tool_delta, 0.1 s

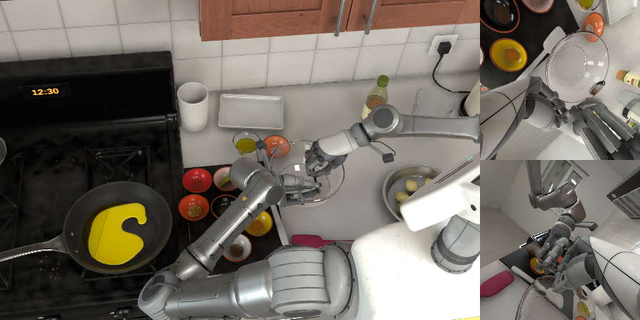R 239 1250 924, -33 94 -5, -91 -33 -26, 0, tips 19 45 123, 20 60 125, 7 47 74, -11 45 66. L 237 1258 888, 98 14 14, 16 -97 -16, 0, tips 17 -43 134, 26 -57 135, 6 -57 134, -11 -47 60. Camera 1433, 2 79 61, 100 -3 0

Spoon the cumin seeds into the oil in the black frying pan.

R500500500t499494500i499505500m500500502r500499501 L500500500t500489496i498506497m500504498r500501500
